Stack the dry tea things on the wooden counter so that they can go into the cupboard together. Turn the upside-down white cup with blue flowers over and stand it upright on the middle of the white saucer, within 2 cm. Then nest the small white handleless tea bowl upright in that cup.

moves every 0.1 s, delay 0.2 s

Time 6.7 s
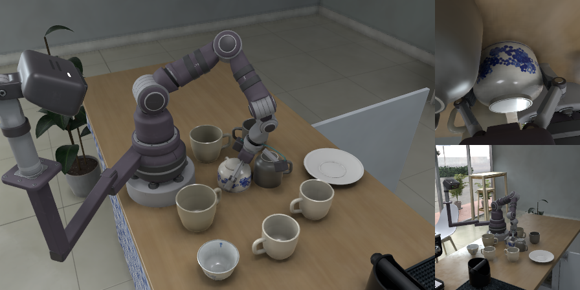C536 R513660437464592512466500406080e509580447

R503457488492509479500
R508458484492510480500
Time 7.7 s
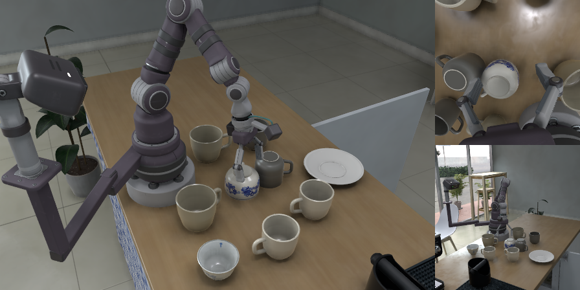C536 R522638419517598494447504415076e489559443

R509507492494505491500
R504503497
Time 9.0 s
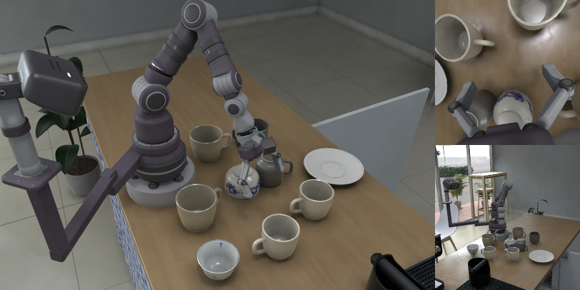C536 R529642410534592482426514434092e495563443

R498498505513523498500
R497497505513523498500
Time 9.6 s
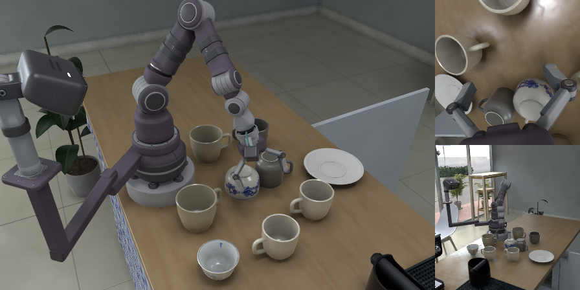C536 R529641411532594488409526467092e494561441

R496493508511523500500
R496494508511524500500
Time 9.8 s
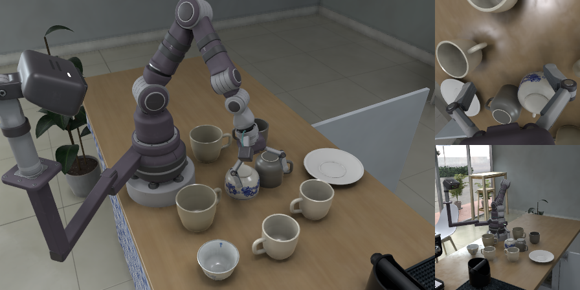C536 R528640412531595490406528480092e492560440

R496495509511524500500
R495496509511524501500
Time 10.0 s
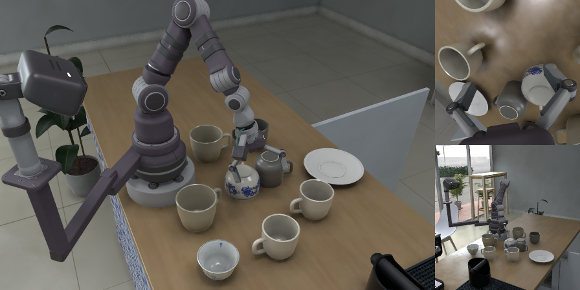C536 R528639413529595493404529494092e491560440

R495497510511523501500
R495498510511523501500
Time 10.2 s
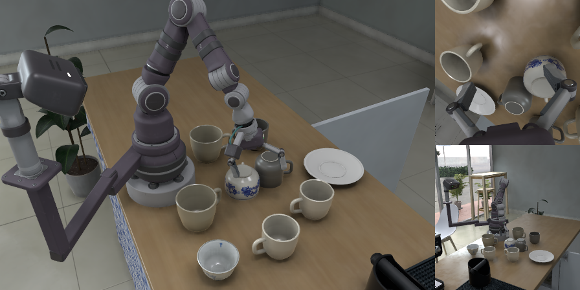C536 R527638415529596494405529509092e489559439

R495498511511523501500
R494499511511524502500
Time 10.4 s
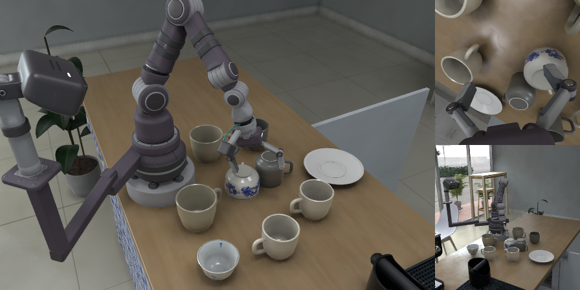C536 R526637416527596497407527526092e488558439

R494500512511524502500
R494502512511524503500
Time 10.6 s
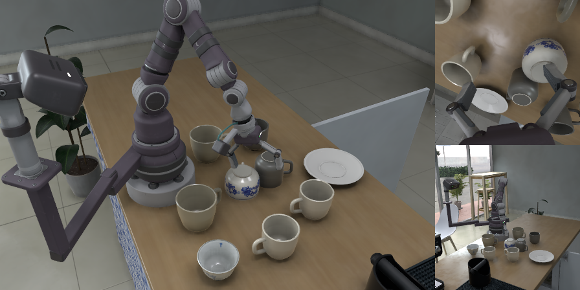C536 R525637418527596499411525539092e487558439

R494504513511524503500
R493506514510524503500
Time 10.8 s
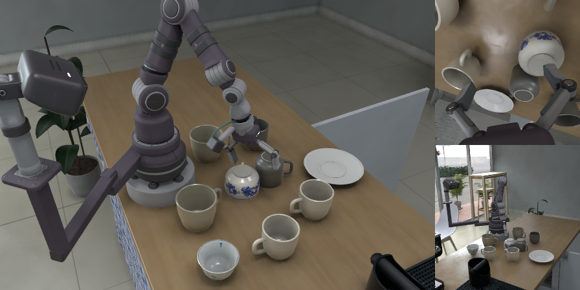C536 R524637420526597502417521552092e486557438

R492508516510523503500
R490514520509522503500e506503507
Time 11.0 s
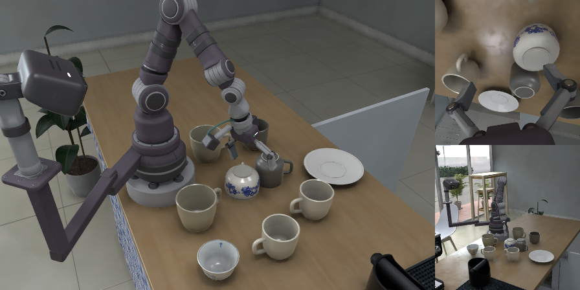C536 R523638422525597504424517563092e486557438

R489518521509521503500
R491521518508519503500
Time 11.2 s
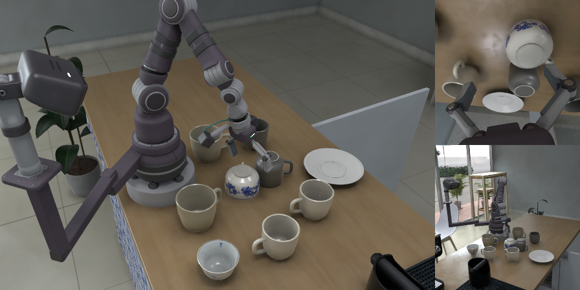C536 R522639424524597506433512574092e486557438

R493519512507516503500
R496513507505511502500
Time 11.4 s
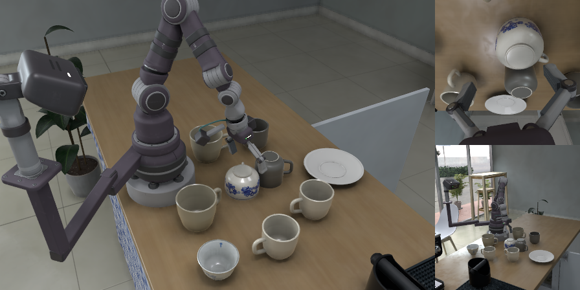C536 R520641428523597508442507581092e487558440

R498507503
hold
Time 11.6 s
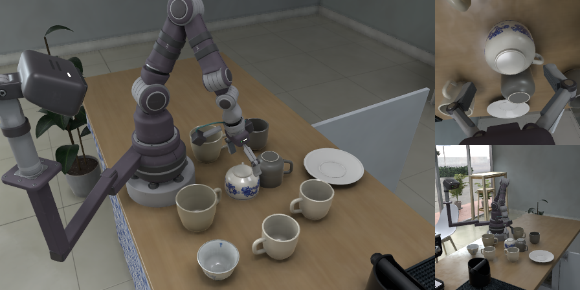C536 R519644430522597509449504586092e490559441

hold
hold
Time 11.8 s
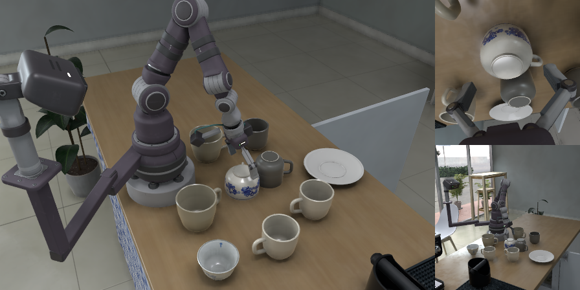C536 R519646431522597511455500589092e491560441

R500511500501499497500
R500522501503499494500
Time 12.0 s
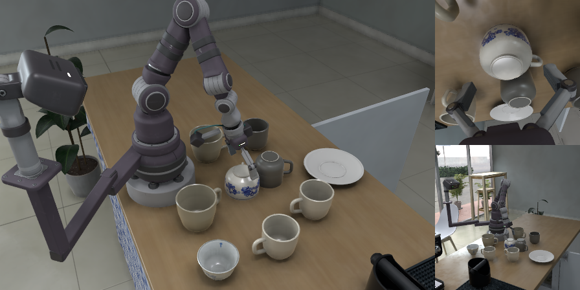C536 R519646431522597511455500589092e491560441

R500530501504500492500
R500531501505500492500
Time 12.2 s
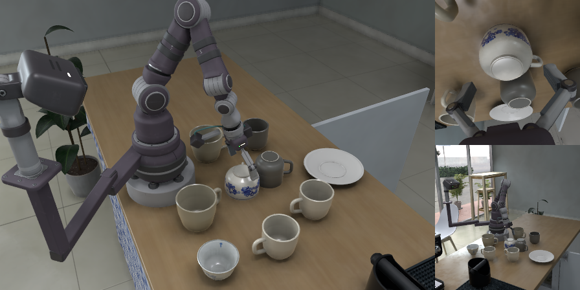C536 R519648431523597512455500589092e492560441

R499526500504501493500
R499520500503501495500
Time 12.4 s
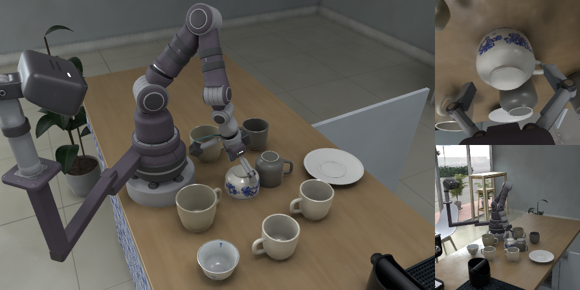C536 R519651431526596513454500589092e498564441

R500512500502500496500
R500507500501500498480
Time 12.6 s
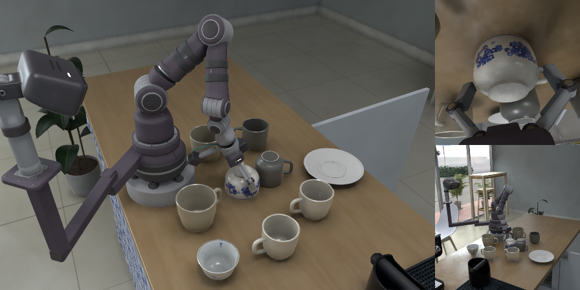C536 R519656431530594516454500589092e503569439

R500504500
R500503500500500499500
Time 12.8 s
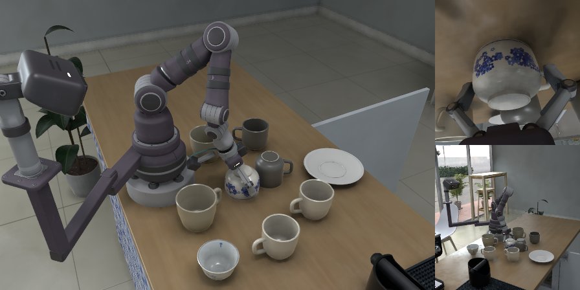C536 R519659431532593517455500589092e506572437

hold
hold
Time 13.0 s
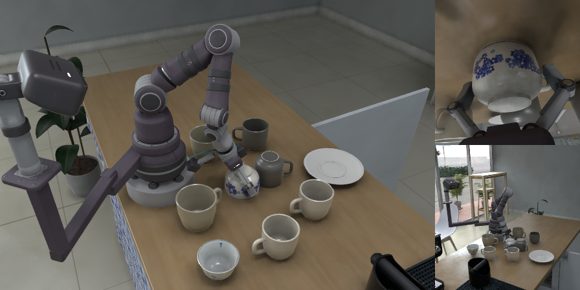C536 R519660431533593517455500589088e507573436

hold
hold
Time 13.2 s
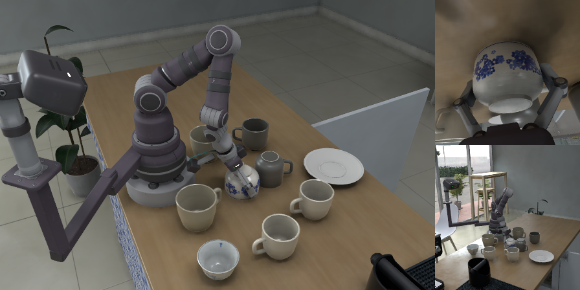C536 R519660431534593517455500589082e507573436

hold
hold
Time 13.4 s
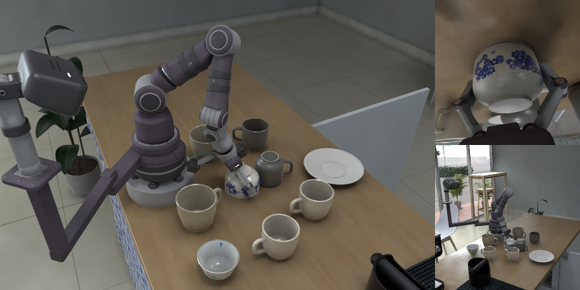C536 R519660431534593517455500589082e507573436

R502493491497497506500
R505485481494495511500
R508474473492489514500
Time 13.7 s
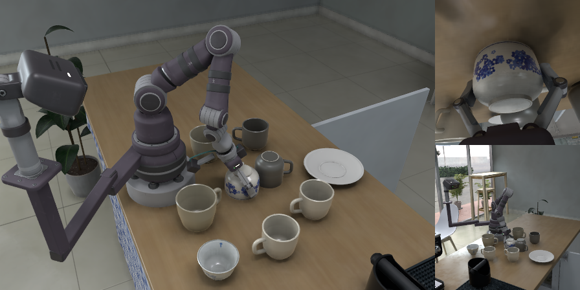C536 R519660431534593517455500589082e507573436

R510467470491485514500
R511468474492481512500
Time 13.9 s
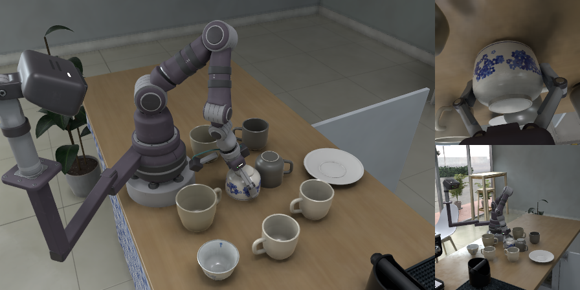C536 R519657428527595515451500587081e505571437

R510473479492478511500
R509480485491478510500
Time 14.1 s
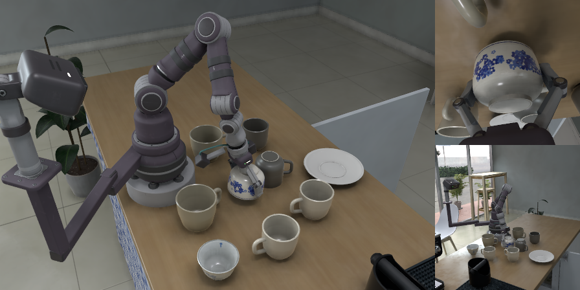C536 R521652423519597513444500583081e502567437

R507486489490478510500
R506491492489478510500e504505513
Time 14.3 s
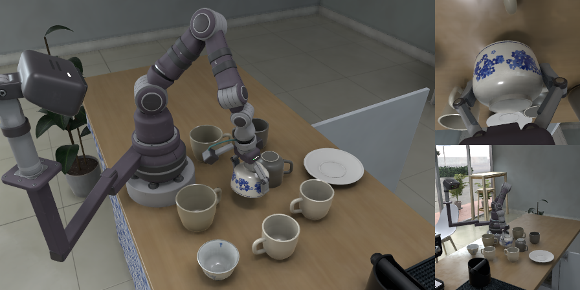C536 R523648420511599511435499576081e500566437

R506494493488479510500
R505497494487479509500
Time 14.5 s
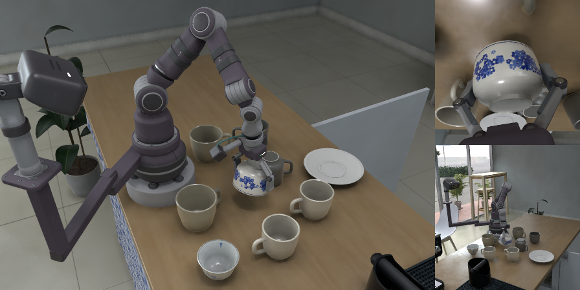C536 R524646418505600506426500567081e500565438

R505499495486479509500
R504500495485480508500
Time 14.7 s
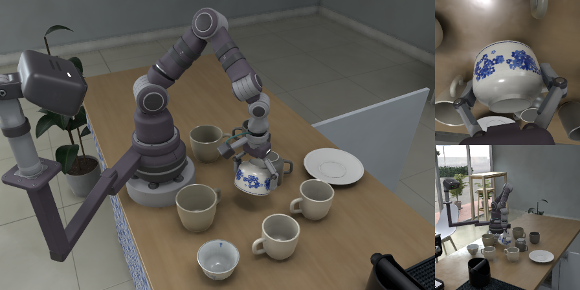C536 R525645417499600500419499558081e500566440

R504501496485480507500
R504502496484480506500
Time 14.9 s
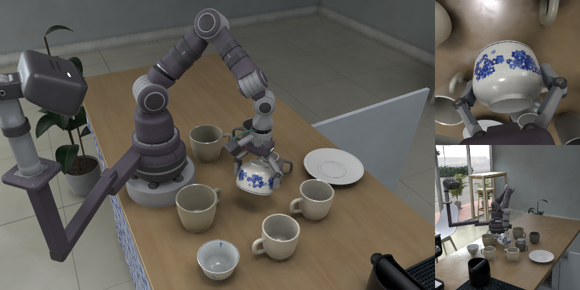C536 R525645416495600492412500548081e501568443

R504503497484480506500
R504503497483480505500
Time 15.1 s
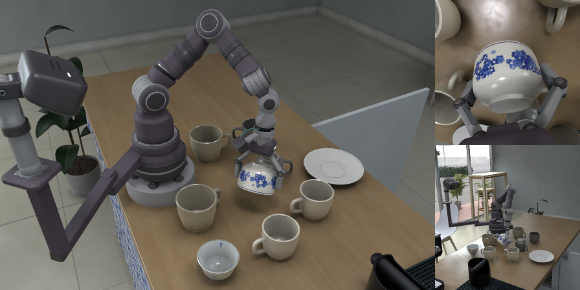C536 R526645416492598483408500539081e502569446

R504503497483481504500
R503503496483481503500
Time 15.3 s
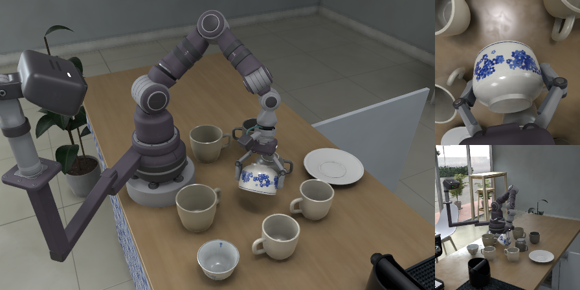C536 R527646415492596473404499528081e502571450

R503504497483481502500e495511522
R504504497482480501500e494508519
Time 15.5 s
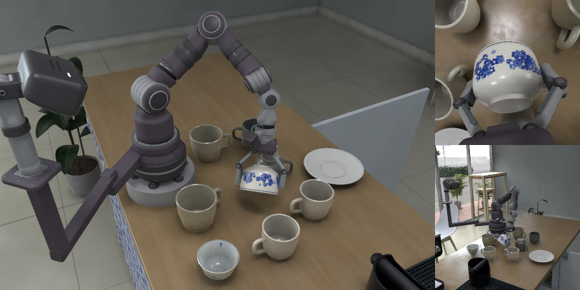C536 R527646415493594466402500521081e502573454

R504504497482480500500e494506515
R504504497482480500500e494506513
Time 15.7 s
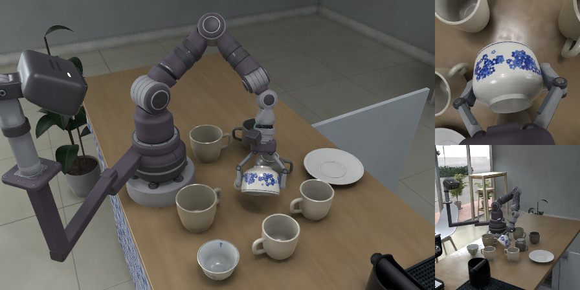C536 R528647414496589455400500508081e501575457

R504503497482480499500e495506512
R504503496483480498500e497507510
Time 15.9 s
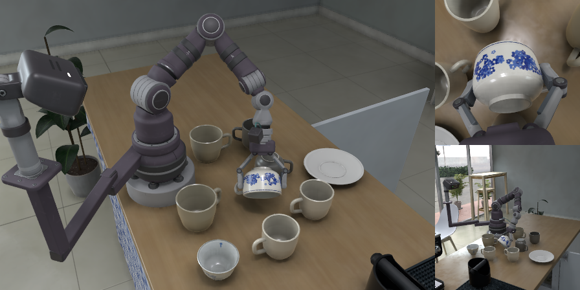C536 R528648414502584446400500497081e500576460

R505503496483480497500e498509509
R505503496483480496500e500511508
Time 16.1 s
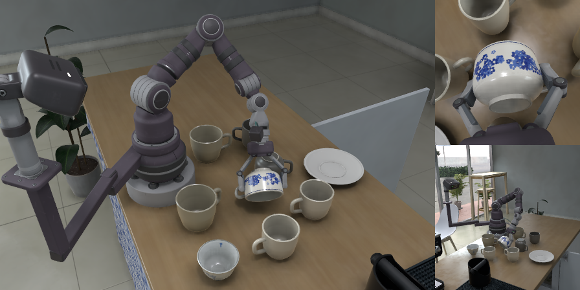C536 R529648413508578438401500486081e499577462

R505503496484480495500e502513507
R506503496485479494500e504515506
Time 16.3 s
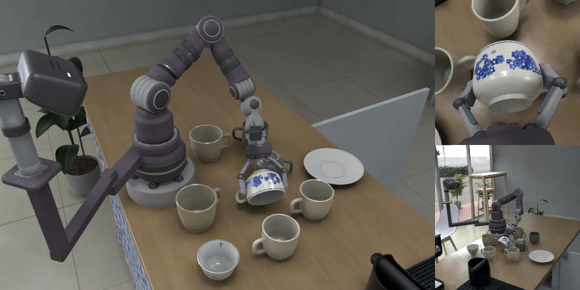C536 R530649412517572433403499475081e499578464

R506502495485479493500e506518505
R506502495486479493500e508522505
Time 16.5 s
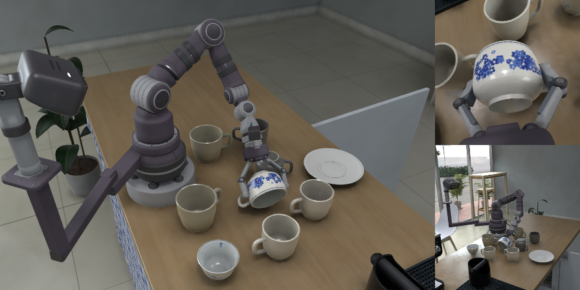C536 R530649412524567430405499468081e499580465

R506501495486479492500e509526504
R505501496487479492500e509532504
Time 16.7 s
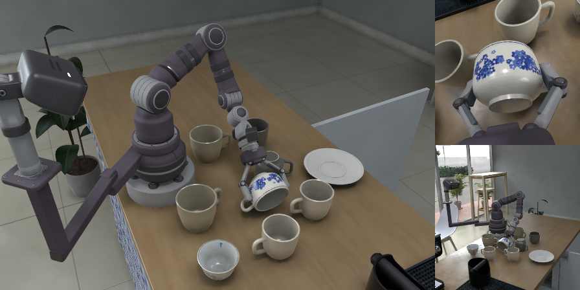C536 R531650411534560428410500457081e500582466

R504502497487479491500e508539505
R502502499488481491500e505543505
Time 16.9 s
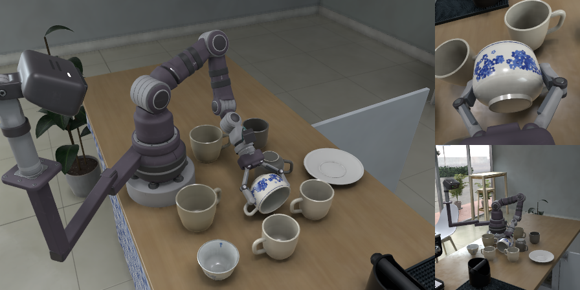C536 R533650410547551428417500445081e501586466

R501502500490483492500e502543504
R501502501494488494500e500531502
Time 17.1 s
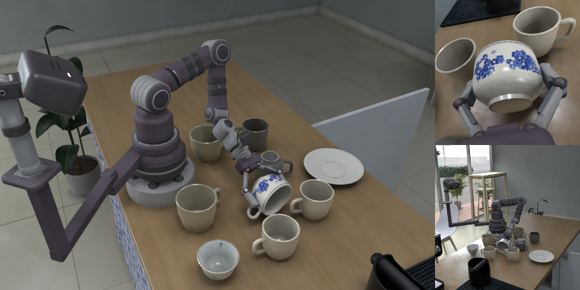C536 R533650409558543431423499436081e502591467

hold
hold
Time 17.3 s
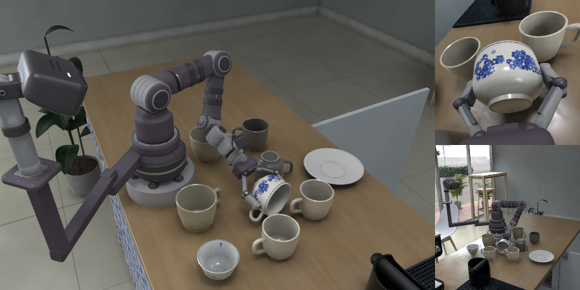C536 R533651409564538433428499431081e503598468

hold
hold
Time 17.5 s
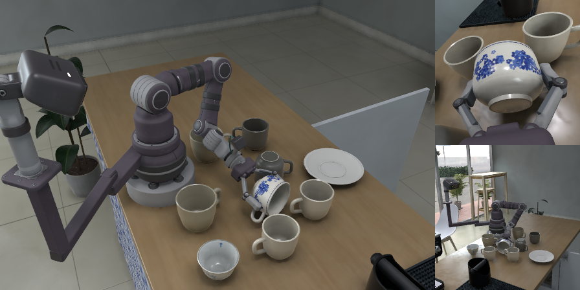C536 R534651409569535436432499426081e503603468

hold
R499505500499501500500
R499510499499501500507e502510497
